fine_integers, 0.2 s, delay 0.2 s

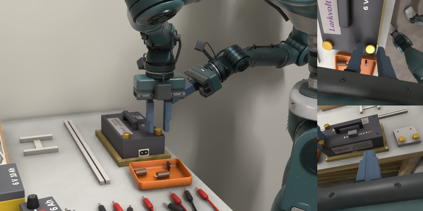R 362 27 99, 63 62 -46, 70 -71 1, 0. L 335 195 79, 0 -1 -100, -81 -59 1, 26. Base. Camera -40 1138 451, 35 -89 -30, -93 -38 3
36230,2674,9874,-22173,-9216,-13499,0,33506,19537,7940,27948,-14162,51,2621,0,0,0

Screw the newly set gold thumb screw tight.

36233,2672,9874,-22173,-9217,-13500,10,33468,19537,7936,30875,-5389,86,2621,2,1,0
